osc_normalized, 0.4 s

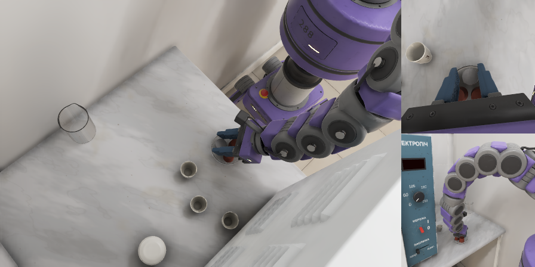R 550 94 881, 38 -51 -77, -81 -59 -1, 36. Camera 812 223 1704, -27 -21 -94, -79 60 9

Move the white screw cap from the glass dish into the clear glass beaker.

[0.003, -0.001, 0.001, 0.000, 0.000, 0.000, 0.36]
